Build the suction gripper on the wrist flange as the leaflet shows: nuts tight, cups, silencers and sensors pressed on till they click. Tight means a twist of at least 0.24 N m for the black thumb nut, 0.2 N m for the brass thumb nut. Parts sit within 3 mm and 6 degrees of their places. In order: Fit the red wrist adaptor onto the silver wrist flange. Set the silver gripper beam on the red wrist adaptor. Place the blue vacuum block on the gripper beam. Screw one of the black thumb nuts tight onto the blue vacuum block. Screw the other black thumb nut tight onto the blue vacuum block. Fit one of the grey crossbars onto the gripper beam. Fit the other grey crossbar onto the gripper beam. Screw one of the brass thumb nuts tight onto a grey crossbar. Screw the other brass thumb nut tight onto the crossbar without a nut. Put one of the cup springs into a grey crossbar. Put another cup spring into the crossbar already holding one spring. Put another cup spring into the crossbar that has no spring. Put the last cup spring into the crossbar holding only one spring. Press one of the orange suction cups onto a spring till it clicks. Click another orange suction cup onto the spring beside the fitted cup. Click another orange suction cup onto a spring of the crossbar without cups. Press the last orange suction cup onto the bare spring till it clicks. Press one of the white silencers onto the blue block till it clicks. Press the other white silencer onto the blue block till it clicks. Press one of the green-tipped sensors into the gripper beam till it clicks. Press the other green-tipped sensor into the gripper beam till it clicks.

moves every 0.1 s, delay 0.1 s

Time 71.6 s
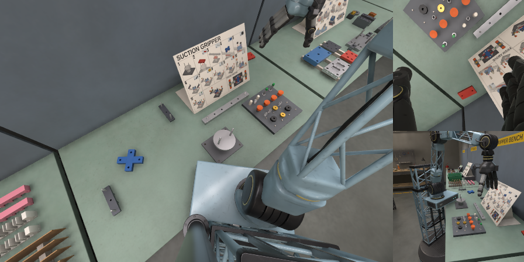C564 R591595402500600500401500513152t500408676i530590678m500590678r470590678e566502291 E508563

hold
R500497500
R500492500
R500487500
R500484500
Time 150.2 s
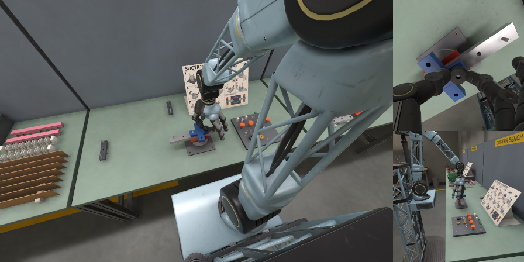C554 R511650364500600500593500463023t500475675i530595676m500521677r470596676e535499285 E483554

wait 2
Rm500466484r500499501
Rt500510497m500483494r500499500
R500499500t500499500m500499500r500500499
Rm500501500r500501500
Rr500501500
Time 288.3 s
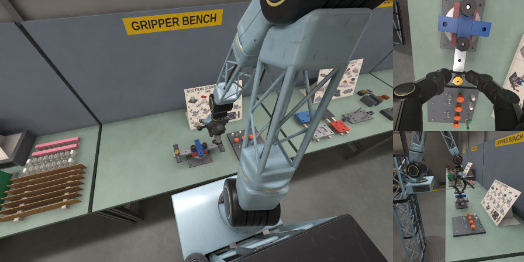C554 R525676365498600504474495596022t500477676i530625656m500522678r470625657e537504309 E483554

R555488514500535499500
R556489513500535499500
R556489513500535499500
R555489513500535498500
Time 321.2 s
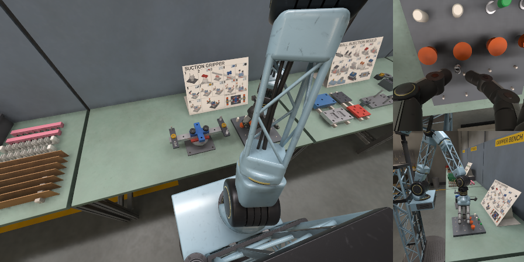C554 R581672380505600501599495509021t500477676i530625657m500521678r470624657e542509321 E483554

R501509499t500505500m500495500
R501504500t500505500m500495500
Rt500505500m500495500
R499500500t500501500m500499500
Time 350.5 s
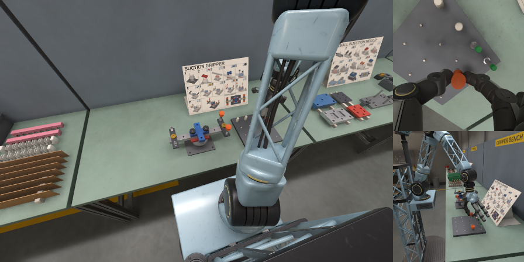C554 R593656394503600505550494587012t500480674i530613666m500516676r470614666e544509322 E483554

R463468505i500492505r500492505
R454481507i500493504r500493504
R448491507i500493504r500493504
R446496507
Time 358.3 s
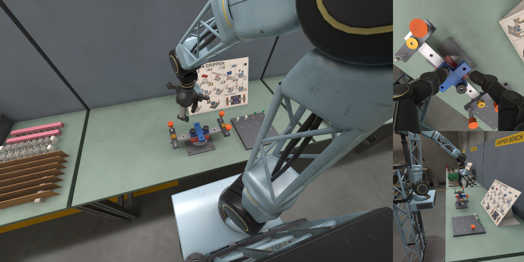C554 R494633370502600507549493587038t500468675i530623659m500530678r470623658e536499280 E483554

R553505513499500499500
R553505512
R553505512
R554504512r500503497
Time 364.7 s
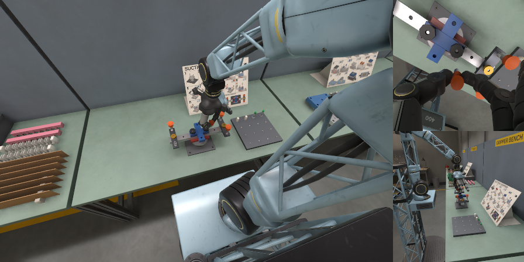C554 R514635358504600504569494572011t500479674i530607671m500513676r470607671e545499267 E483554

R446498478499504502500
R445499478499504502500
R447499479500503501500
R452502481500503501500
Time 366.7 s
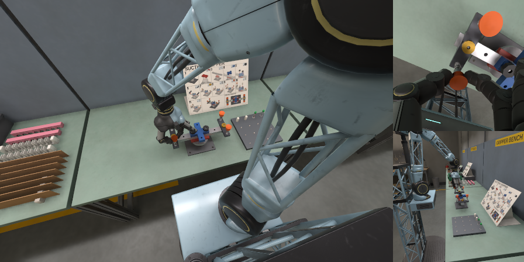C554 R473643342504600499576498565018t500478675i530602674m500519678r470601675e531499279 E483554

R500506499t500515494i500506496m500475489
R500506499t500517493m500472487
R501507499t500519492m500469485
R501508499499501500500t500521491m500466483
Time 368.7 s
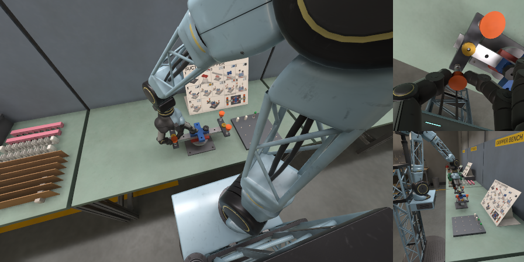C554 R473645342504600498576498564019t500477675i530600675m500519677r470606671e530499280 E483554

hold
Rt500499499m500500499r500499501
Rt500496500i500504498m500504500r500502499
Rt500493500i500511492m500508500r500509494
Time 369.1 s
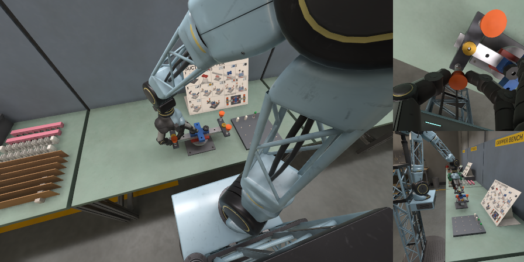C554 R473645342504600498576498564023t500475674i530603673m500521677r470607671e530499280 E483554

Rt500493501i500511492m500508500
Rt500496501i500515489m500505500
R500496500t500499501i500515489m500501501r500505496
R501485501i500511491r500505496
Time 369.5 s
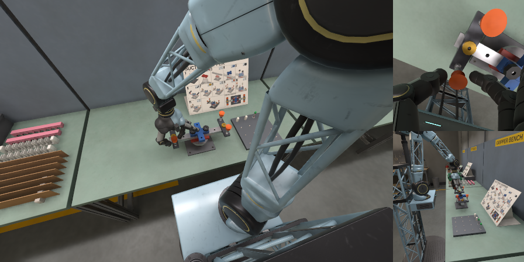C554 R473645342504600498576498564037t500469675i530614666m500529677r470614666e530499280 E483554

R505476503t500501500i500508493r500510491
R514474508500499500500t500504500m500496500
R523480515t500504500m500495500r500508493
R534489523500498500500t500504500m500495500
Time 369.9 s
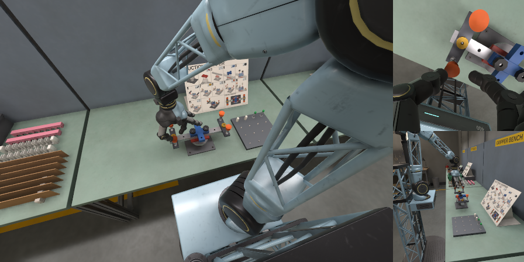C554 R477636344504600499576498565033t500471676i530624657m500527678r470618662e535499276 E483554

R542497527501497499500t500501500m500498499
R546500529501497499500t500507498i500498502m500488496r500502498
R546501530501497499500t500501500i500500499m500499500r500503497
R546501531502498499500t500503499i500499500m500496499
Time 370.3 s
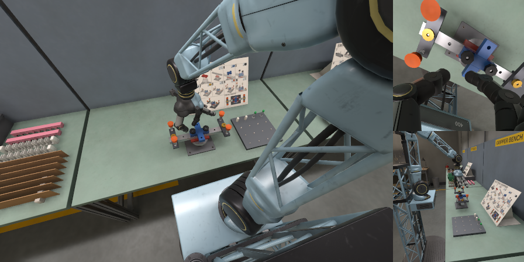C554 R494634355504600499573498568020t500475675i530624658m500518676r470621661e539498274 E483554

R547501531502498499500t500499501i500501499m500505502r500506495
R547501530502497499500t500500501i500503497r500505496
R546502530i500503497
R546502530501498499500i500505496
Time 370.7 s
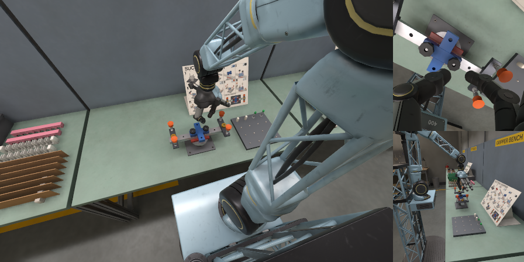C554 R514635368504600501571497571023t500475676i530621660m500522678r470625657e539499276 E483554

R546501531502497499500
R547501530502497499500i500505496
R547501530502497499500i500504497
R546501530i500502498
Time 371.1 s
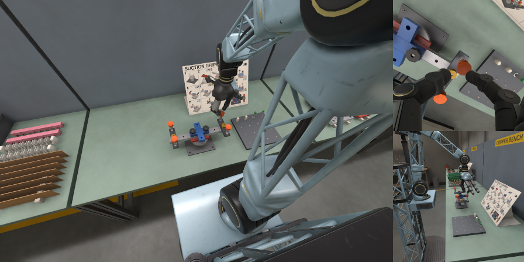C554 R533635381504600503568496573024t500475676i530624658m500522678r470623658e537499284 E483554

R546502531502498499500
R546504530502497499500
R544509528502497499500i500502498
R537518524501498499500
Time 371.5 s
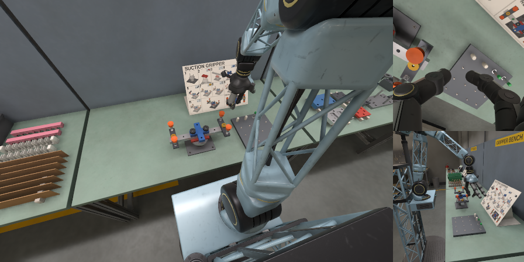C554 R552637393504600504565494576024t500475676i530623659m500522678r470623658e536501295 E483554

R528528519501499499500
R518537513
R510542507
R504545502
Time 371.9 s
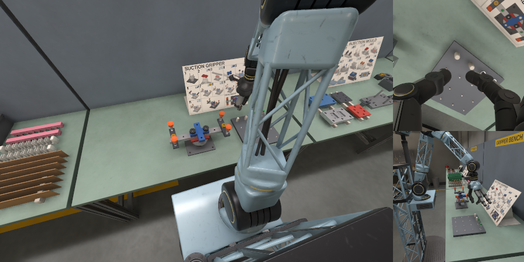C554 R563649400504600505564494577024t500475676i530623659m500522678r470623658e535505310 E483554

R500544500501500500500e494513531
R499538499
R498529499
R500516499
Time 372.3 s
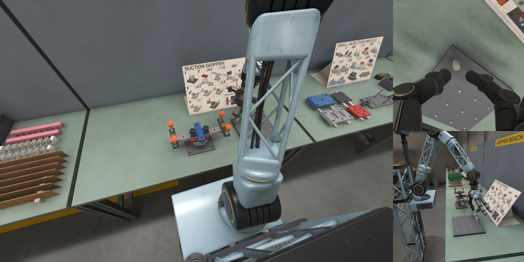C554 R564666401504600505564493577024t500475676i530623659m500523678r470623658e533510324 E483554

hold
hold
R500509499
R500518499t500502500i500502498m500498500
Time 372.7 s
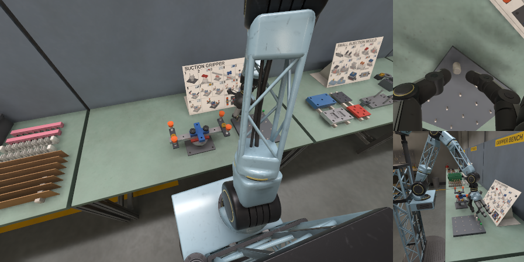C554 R564669401504600506564493577024t500475676i530623659m500523678r470623658e533512327 E483554

R500519500t500505500m500495500
R500512500
R500506499t500505500m500495500
Rt500505500m500495500
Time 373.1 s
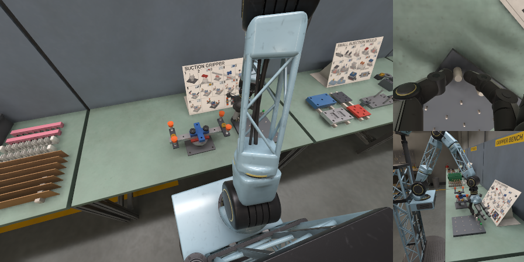C554 R564675401504600505564493577016t500479676i530622659m500518678r470623658e534514332 E483554

Rt500502500m500495500
Rt500504498i500502498m500493497r500501499
R500500500t500513494i500499501m500479490r500498502
R500498500t500522489i500495504m500468482r500494505
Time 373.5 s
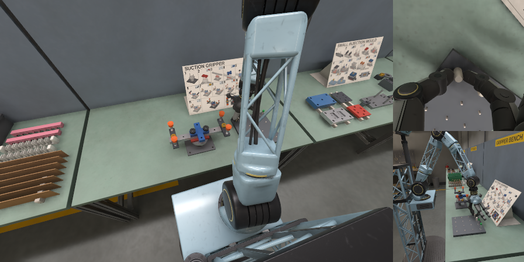C554 R564676400504600506564493577011t500481676i530622660m500516678r470623659e534514332 E483554

R500484500t500523489i500492506m500466481r500491507
R500468500t500523489i500491507m500466481r500491507
R499454500i500492506r500494504
R499449500i500492505r500497502
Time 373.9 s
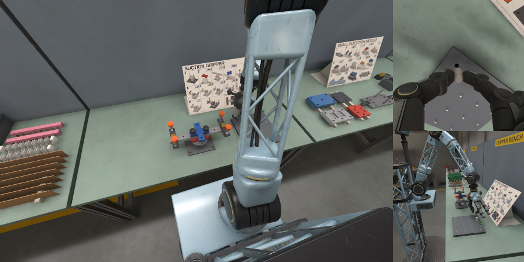C554 R564667400504600506564493577009t500483675i530613666m500515677r470610669e533512327 E483554

R495447500i500495503
R489448499500499500500i500496502
R474457499500492500500i500494503
R461468498499485500500
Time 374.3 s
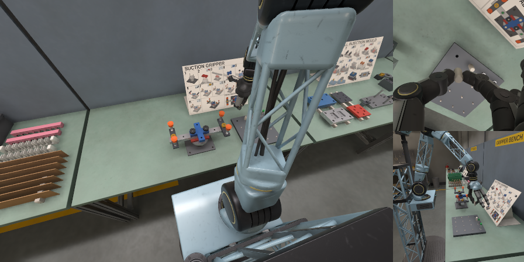C554 R560645400504600507563492577009t500483675i530606671m500515677r470606672e534505310 E483554

R451483496499482500500i500494503r500502498
R447494494499481500500i500494503
R446501490499480500500
R447502487500480500500i500496502
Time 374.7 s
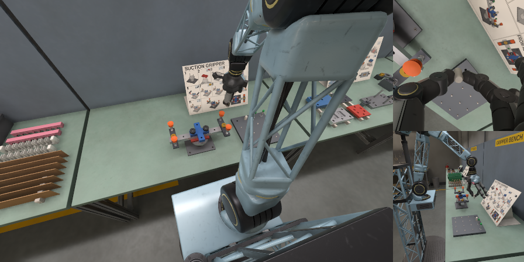C554 R540639398503600507540493591009t500483675i530598675m500515677r470603674e533502300 E483554

R449501481500481500500
R452502475500481501500
R455502470500481501500
R458502465499481501500
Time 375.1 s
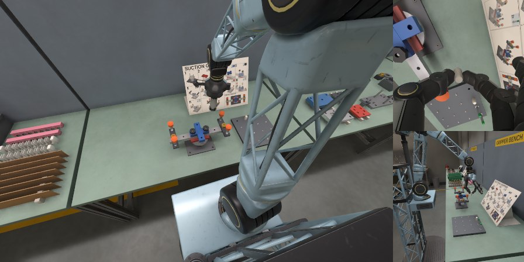C554 R519640389501600508513492599009t500483675i530596676m500515677r470602674e532501294 E483554

R460501463499481501500
R463503465500483501500
R472509473500487500500
R483514483499492500500
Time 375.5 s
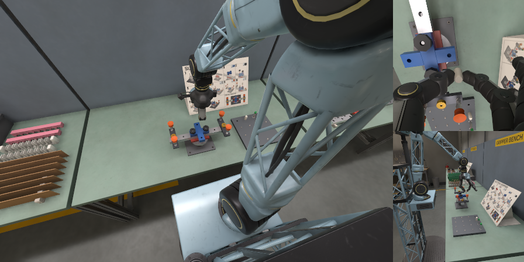C554 R503641375499600508487492599009t500483675i530596676m500515677r470602674e534499285 E483554

R492511493
R498504498499499501500
hold
hold
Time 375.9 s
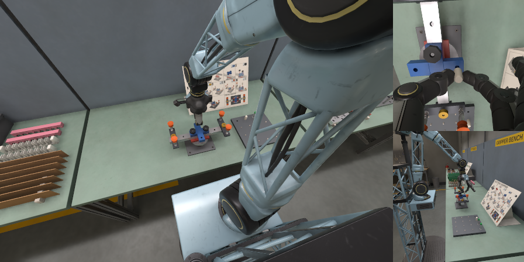C554 R500644372499600507482493598009t500483675i530596676m500515677r470602674e532499286 E483554

hold
hold
R500501500
R500502500
R501503499
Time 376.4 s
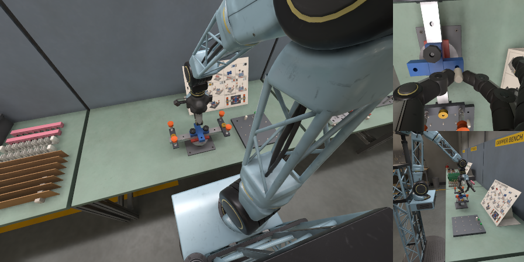C554 R500645372499600507482493598009t500483675i530596676m500515677r470602674e533500286 E483554

R501504499501500500500
R500505500
R500505500
R500505500
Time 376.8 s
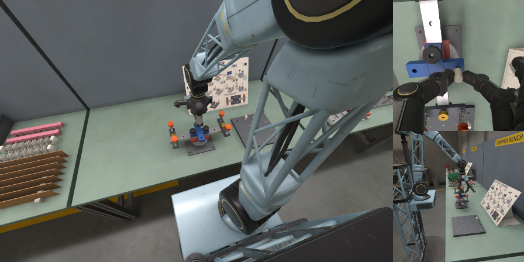C554 R500646372499600508482492598009t500483675i530596676m500515677r470602674e532500286 E483554

R500505500
R500505500
R500505500
R500505500
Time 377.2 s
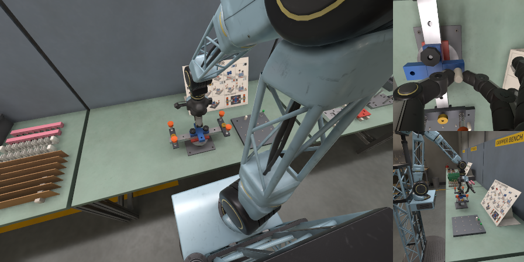C554 R500649372499600508482492598009t500483675i530596676m500515677r470602674e531500288 E483554

R500505500
R500506500
R500500500
hold
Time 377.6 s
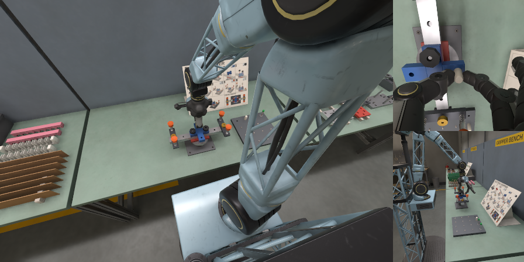C554 R500650372499600508482492598009t500483674i530596676m500515677r470602674e531500289 E483554

hold
hold
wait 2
Rt500521491i500499500m500467483r500506497
Rt500510496m500483493r500503498
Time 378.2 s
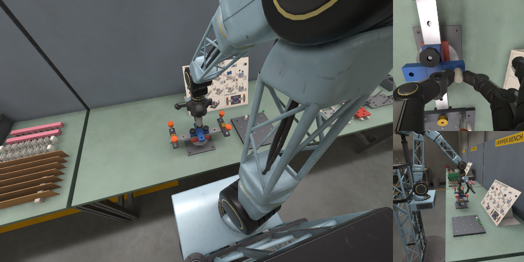C554 R500649372499600508482492598009t500483675i530596676m500515677r470602674e531500288 E483554

R500499500t500500499i500501500m500499500r500499500
Rt500499500i500501500m500501500r500496503
Rr500499501
Rt500500499
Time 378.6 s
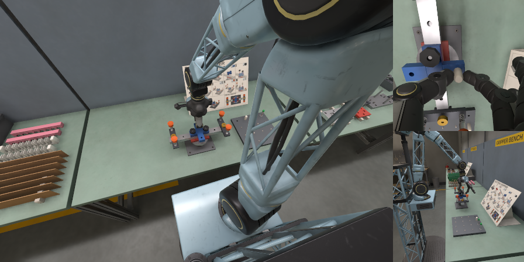C554 R500649372499600508482492598013t500481675i530596676m500517678r470602674e531500288 E483554

Rt500499500i500503498m500501500r500502499
Rt500495500i500508496m500505500r500505497
Rt500493501i500517490m500507500r500513491
Ri500518489m500505500r500510493
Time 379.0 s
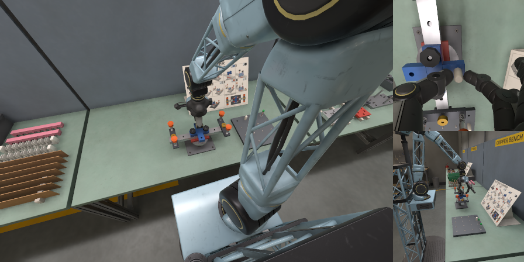C554 R500649372499600508482492598018t500478675i530601673m500520678r470606672e531500288 E483554

Rt500497500i500516489r500513490
R501493501t500499500i500512491r500510491
R501481502i500509492r500510492
R507476508500502500500t500501500i500505495m500498500
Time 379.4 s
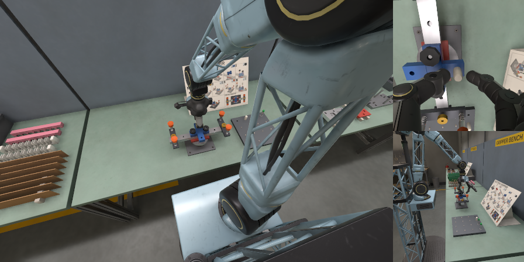C554 R500647372499600508482492598026t500474675i530621661m500524678r470620661e531500288 E483554

R514480518500504500500t500505498i500499501m500491497r500499500
R521491530499506500500t500501500i500502499m500498500r500501499
R527503538499507500500t500505499i500497502m500492498r500498502
R531511542500508500500t500499501i500501499m500504501r500503498
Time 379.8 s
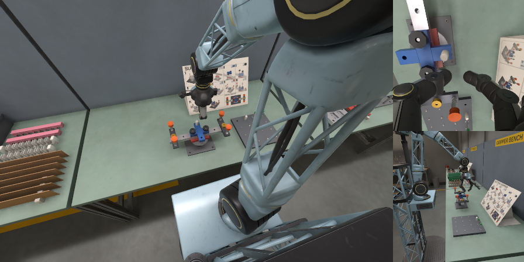C554 R506641381499600507489493599019t500476675i530624658m500519677r470623658e533500287 E483554

R533513542500508500500i500503498m500504501
R535512540501508500500i500505496
R538513537501509499500i500503497
R542514531501509499500
